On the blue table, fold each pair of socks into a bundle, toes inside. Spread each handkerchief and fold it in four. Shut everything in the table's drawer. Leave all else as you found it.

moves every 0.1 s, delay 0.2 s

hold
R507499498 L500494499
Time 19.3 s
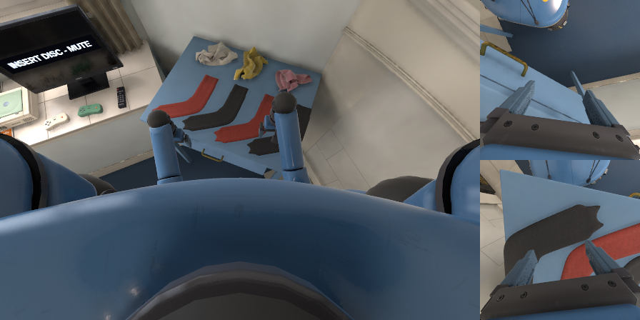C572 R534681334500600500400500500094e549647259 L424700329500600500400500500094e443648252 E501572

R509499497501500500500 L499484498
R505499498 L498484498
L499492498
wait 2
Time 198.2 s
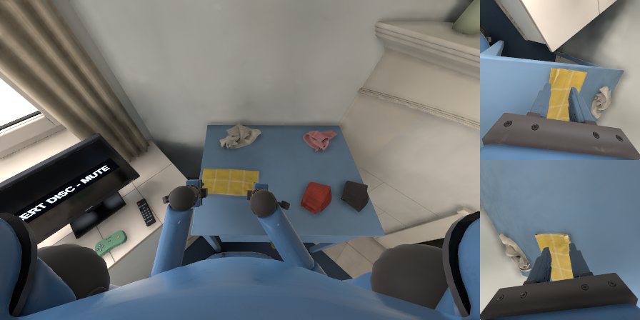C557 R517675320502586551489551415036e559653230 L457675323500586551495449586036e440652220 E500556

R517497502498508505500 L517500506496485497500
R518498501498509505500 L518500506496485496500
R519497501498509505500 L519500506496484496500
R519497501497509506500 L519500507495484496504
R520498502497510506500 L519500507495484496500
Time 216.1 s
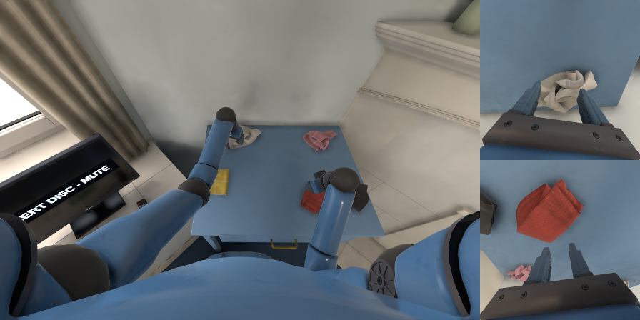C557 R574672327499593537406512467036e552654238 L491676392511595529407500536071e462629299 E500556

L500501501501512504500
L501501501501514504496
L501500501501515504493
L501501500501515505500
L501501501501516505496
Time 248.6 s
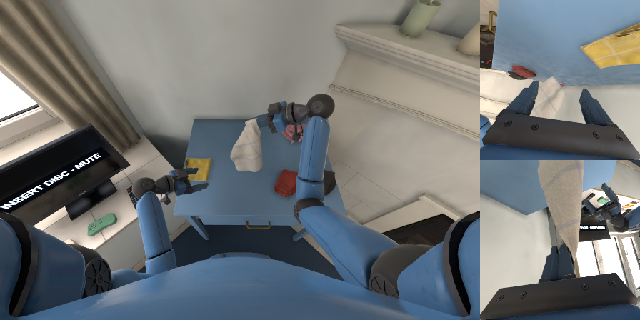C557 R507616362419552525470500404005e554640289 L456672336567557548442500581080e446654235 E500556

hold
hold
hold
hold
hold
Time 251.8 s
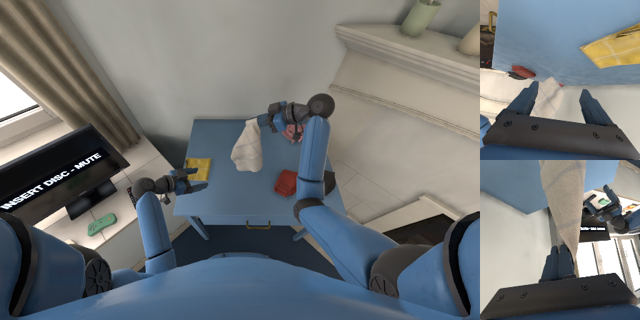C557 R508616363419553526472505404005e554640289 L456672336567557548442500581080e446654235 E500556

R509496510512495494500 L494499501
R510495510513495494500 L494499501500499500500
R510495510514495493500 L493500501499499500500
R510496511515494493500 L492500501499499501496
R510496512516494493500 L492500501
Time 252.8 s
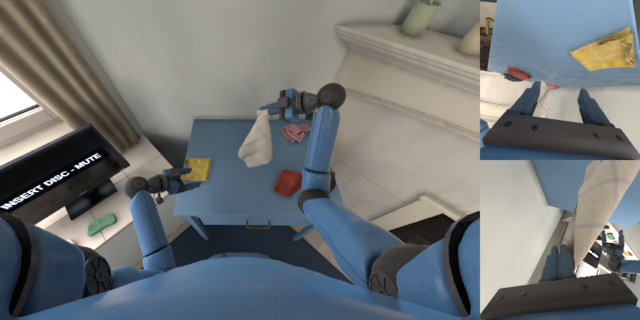C557 R518612374426555539499557418005e557636294 L448673337564559549439500580073e445654238 E500556

R510499511514494492500 L493500502
R511499510514494492500 L493500502500500500495
R511499510514494491500 L492500501500501501500
R511500511513494490500 L492500500499501501500
R511500511513494490500 L492499501499502501500
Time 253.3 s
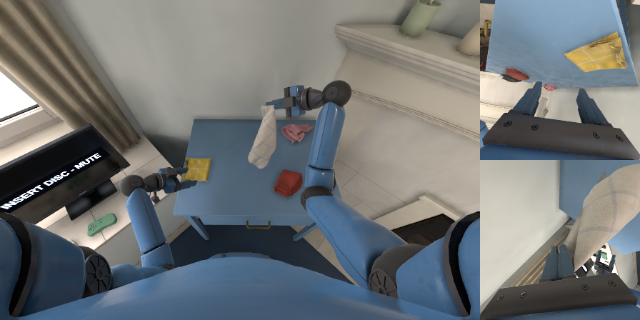C557 R524611380429554545517576437005e559634296 L444673338563561549439500579068e444654240 E500556

R511500512514494489500 L492499502499502501497
R512500512514494489500 L492500502499502501500
R512500511514493489500 L492500502500502501500
R512500511514493489500 L492500502500502501500
R511499511513494489500 L493500501499502501500
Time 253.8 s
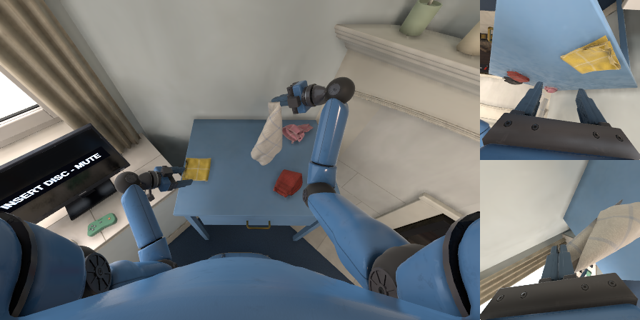C557 R531611387434555551540583462005e561632298 L440672338563563545442500581065e442654244 E500556

R510498511513494490500 L493500501499502501500
R510499510512494491500 L493499502499502501496
R509500509511495491500 L493500502500502501500
R509500508510496492500 L494500501500502501495
R507500506508496494500 L495499500
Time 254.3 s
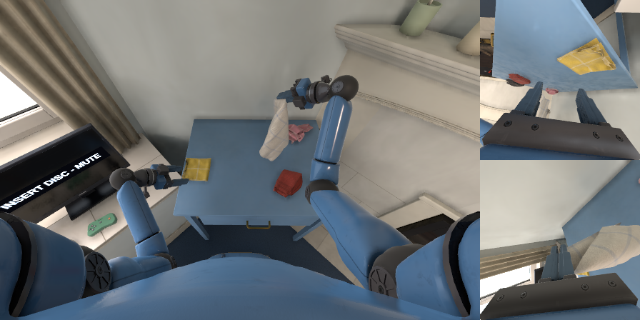C557 R536611393438554556559580488005e563631300 L436672339564564542445500583065e439653248 E500556

R506499505506497495500 L496499500499501500500
R503499503504499497500
hold
L500500500
hold
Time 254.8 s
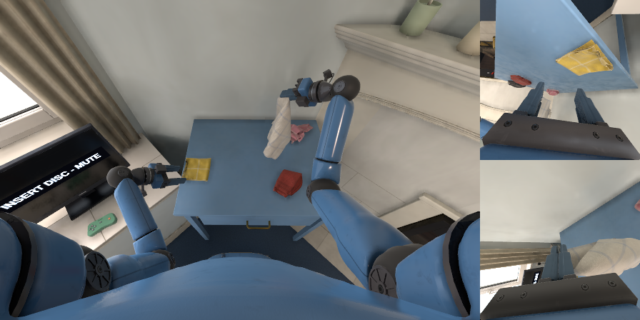C557 R539611396440553560566575500005e564630300 L434672340565565540447500585060e437653250 E500556

hold
hold
hold
hold
hold
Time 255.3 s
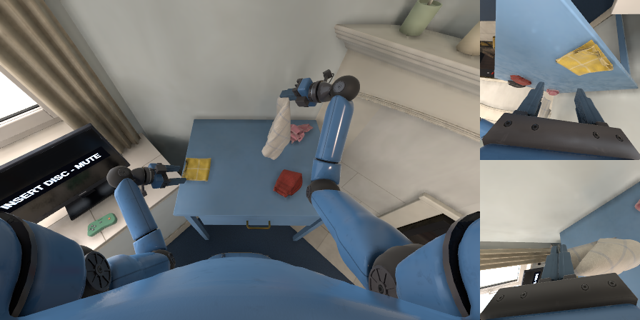C557 R539611396440553560566575500005e563631300 L434672340565565540447500585060e437653250 E500556

hold
R500499500500499500500
hold
hold
R500500499
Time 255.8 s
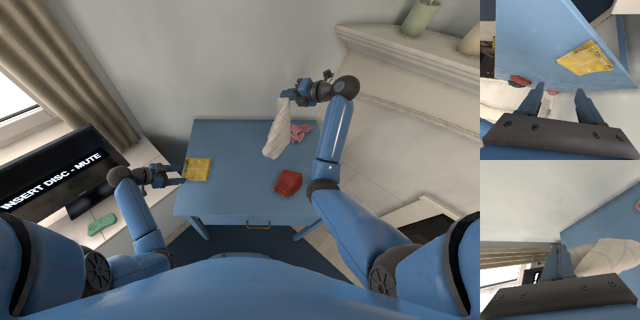C557 R539611396439553559566575501005e564630300 L434672340565565540447500585060e437653250 E500556

hold
hold
hold
hold
hold
hold
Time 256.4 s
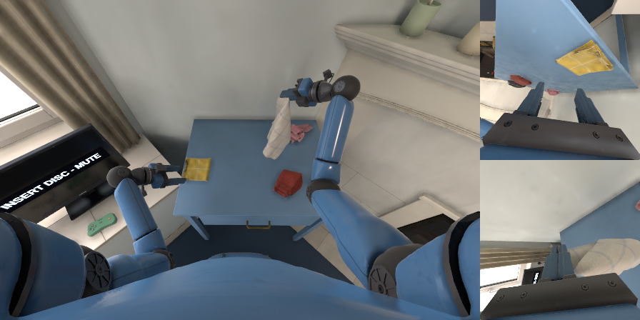C557 R539611396439553559566575501005e564630300 L434672340565565540447500585060e437653250 E500556

hold
hold
hold
hold
hold
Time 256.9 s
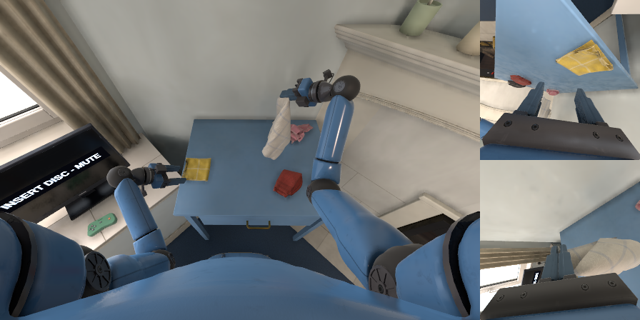C557 R539611396439553559566575501005e564630300 L434672340565565540447500585060e437653250 E500556

hold
hold
hold
hold
hold
hold
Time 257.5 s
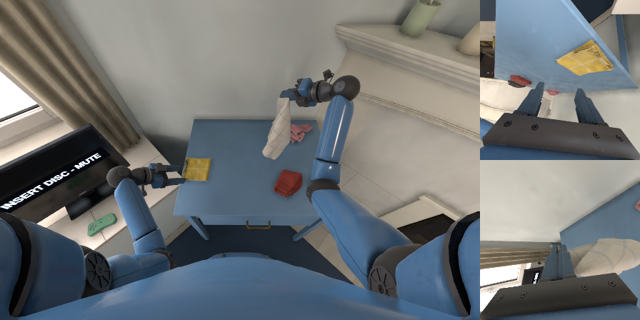C557 R539611396439553559566575501005e564630300 L434672340565565540447500585060e437653250 E500556

hold
hold
hold
hold
hold
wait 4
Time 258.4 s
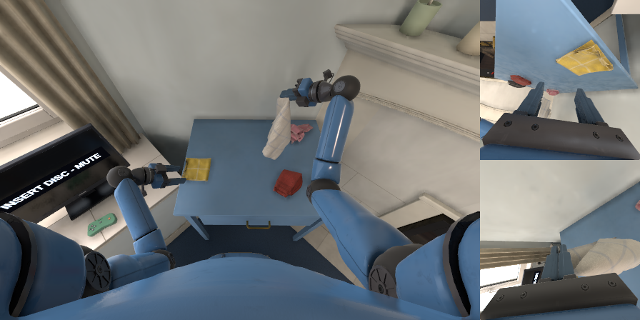C557 R539611396439553559566575501005e564630300 L434672340565565540447500585060e437653250 E500556

hold
hold
hold
hold
hold
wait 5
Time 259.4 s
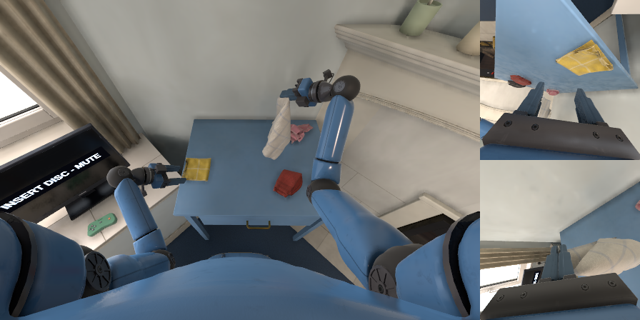C557 R539611396439553559566575501005e564630300 L434672340565565540447500585060e437653250 E500556

hold
hold
hold
hold
hold
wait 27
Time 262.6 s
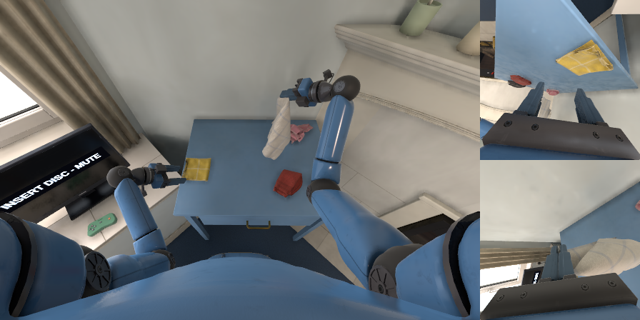C557 R539611396439553559566575501005e564630300 L434672340565565540447500585060e437653250 E500556

hold
hold
hold
hold
hold
hold
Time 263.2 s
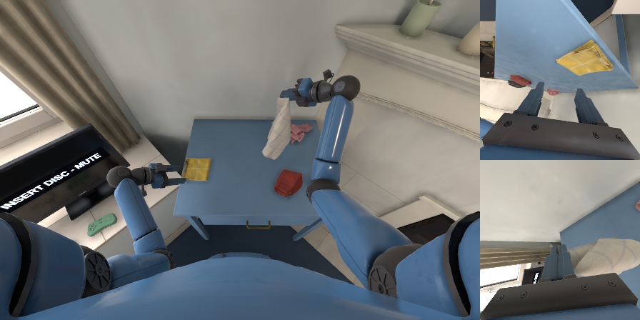C557 R539611396439553559566575501005e564630300 L434672340565565540447500585060e437653250 E500556

hold
hold
hold
hold
hold
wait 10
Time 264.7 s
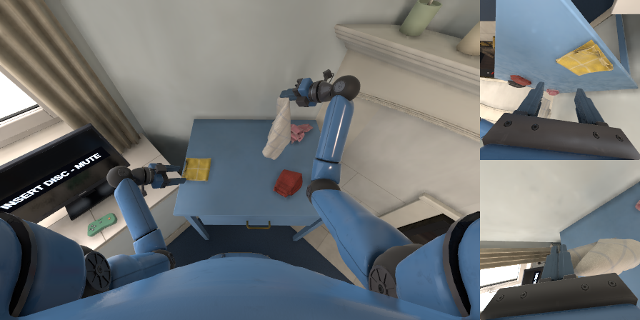C557 R539611396439553559566575501005e564630300 L434672340565565540447500585060e437653250 E500556

hold
hold
hold
hold
hold
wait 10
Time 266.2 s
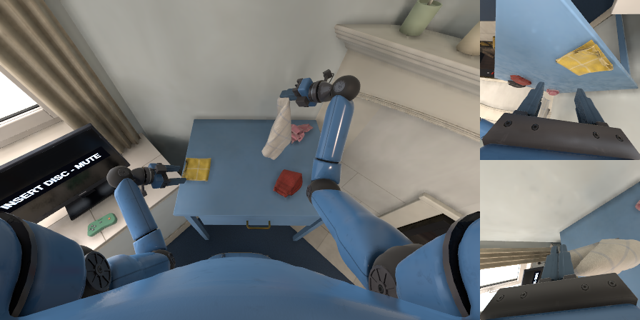C557 R539611396439553559566575501005e564630300 L434672340565565540447500585060e437653250 E500556

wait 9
R496501495500499500500 L507498503501501499500
R492502491500498500500 L514495507501503498497
R489503488500497500500 L518493509501504498500
R488503486500496500500 L520493510501505497500
R486504484500496500500 L523492511502506496500
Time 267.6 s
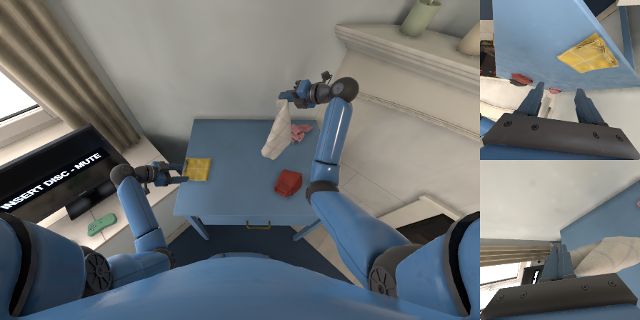C557 R537612393438553558566575502005e563631299 L438671342567563539449501586060e437653251 E500556

R485505483500496500500 L525491511502506496500
R484505482501495499500 L527491512502506496500
R483505480501495499500 L528491513501506496500
R482504480500495500500 L529490514501506495500
R482505480500494500500 L529489514502507495497
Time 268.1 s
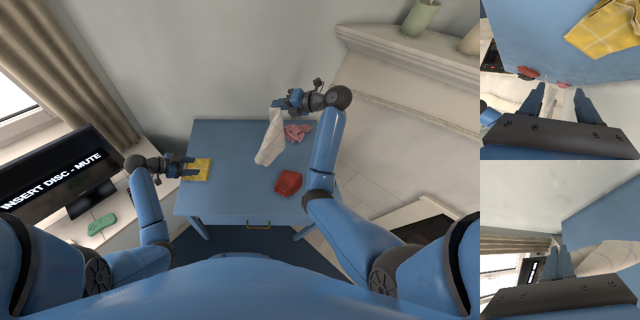C557 R529614384434553554567574508005e560636294 L451667348575557533459501591057e437652256 E500556

R482505480500494500500 L530489514502507495500
R483506480500495500500 L529490514502506496500
R483505480500495500500 L528490513502506496496
R483505480500495500500 L527490512502506496500
R484504482500495500500 L526490512502506496500
